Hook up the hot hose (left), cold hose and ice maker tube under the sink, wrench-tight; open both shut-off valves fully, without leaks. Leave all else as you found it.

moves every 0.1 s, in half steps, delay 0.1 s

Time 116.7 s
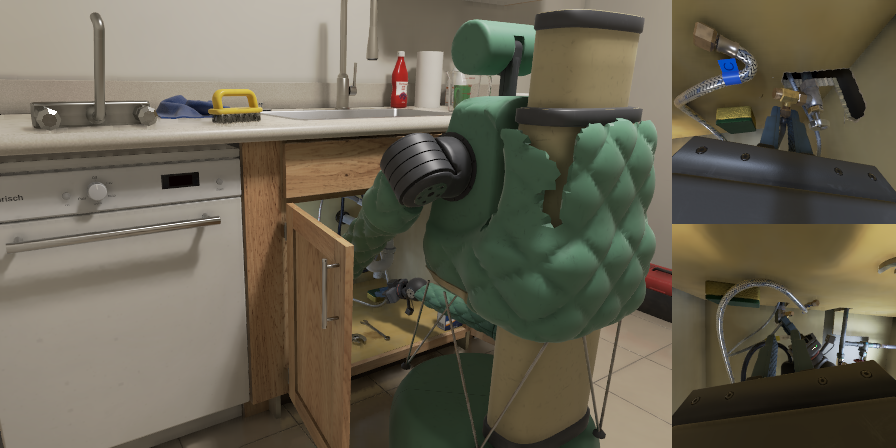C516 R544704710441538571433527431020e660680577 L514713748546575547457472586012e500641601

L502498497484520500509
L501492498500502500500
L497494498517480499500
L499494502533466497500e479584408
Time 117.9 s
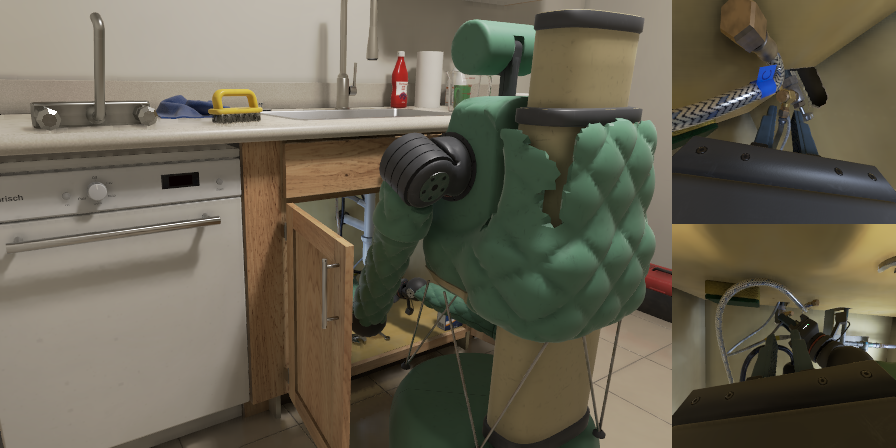C516 R543704710441538571433527431020e660680577 L512713749501541591424441527021e523664577

L500498500493506500500e488492509
L503498499472532499500e407472522
L506502499459552498500e364448546
L506504499450564497495
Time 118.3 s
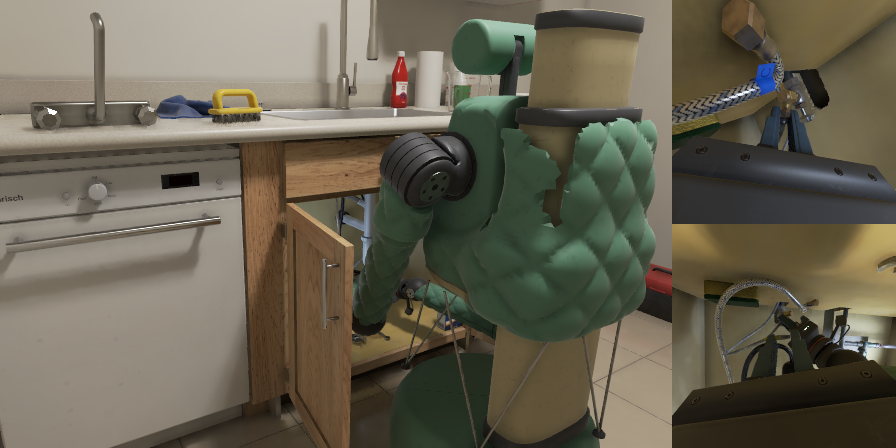C516 R543704710441538571433527431020e660680577 L512713749510550586427445541012e523663577

L505504496444570496500
L503502495452562499500e459398620
L505500496461552499500
L504500498468542499500
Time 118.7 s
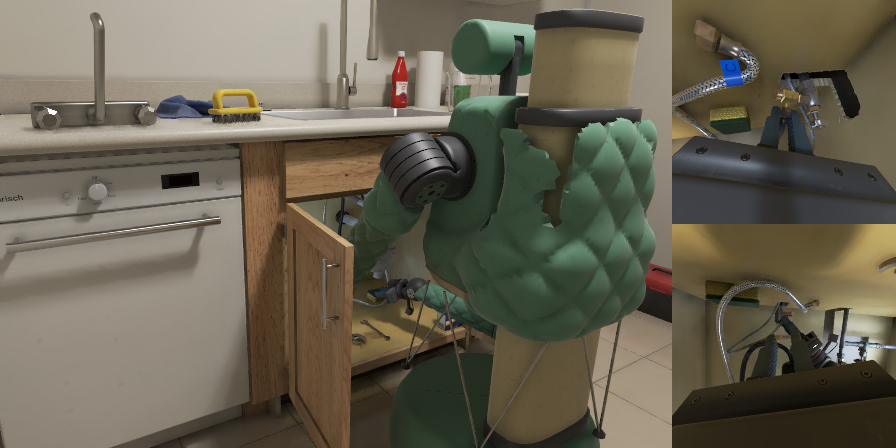C516 R544704710441538571433527431020e660680577 L513714748545574550455470584013e502645596

L504500498473534498510
L502498497487518499509
L503498499504498500500
L499494502522478499500
